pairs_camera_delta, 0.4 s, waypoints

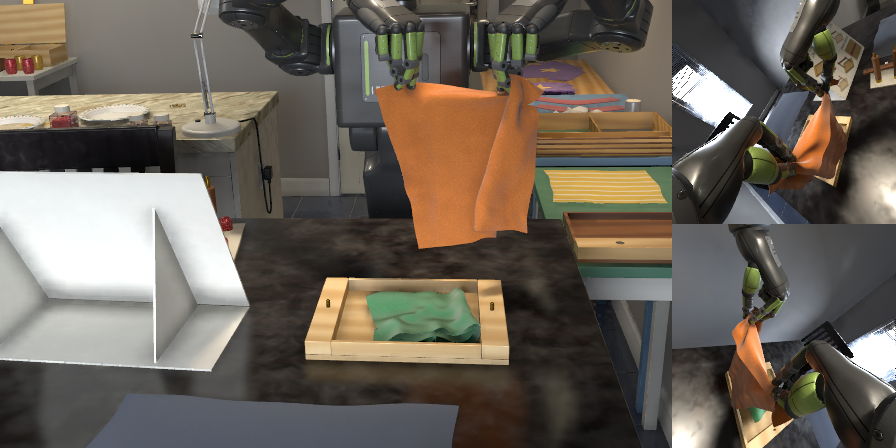R 104 -210 1229, 13 96 24, 56 13 -82, 0, tips 18 34 123, 24 46 124, 5 40 122, -10 43 56, -22 42 51. L 247 -203 1205, -5 96 26, 75 -13 65, 0, tips 14 -33 127, 24 -45 124, 7 -47 125, -10 -43 56, -22 -42 51. Base. Camera 1482, -4 -94 -35

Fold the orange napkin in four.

R: position x=+0 y=+0 z=+0 rotation rx=+0.0 ry=-0.1 rz=+0.0 grip=+1 thumb thumb_x=+2 thumb_y=+28 thumb_z=-13 index index_x=-6 index_y=-15 index_z=-8 middle middle_x=-1 middle_y=-9 middle_z=-6 ring ring_x=+0 ring_y=+0 ring_z=+0 little little_x=+0 little_y=+0 little_z=+0 | L: position x=+1 y=+0 z=+0 thumb thumb_x=+5 thumb_y=-44 thumb_z=-21 index index_x=-6 index_y=+14 index_z=-7 middle middle_x=-3 middle_y=+16 middle_z=-10 ring ring_x=+0 ring_y=+0 ring_z=+0 little little_x=+0 little_y=+0 little_z=+0 | base forward=+0 left=+0 turn_left=+0.0
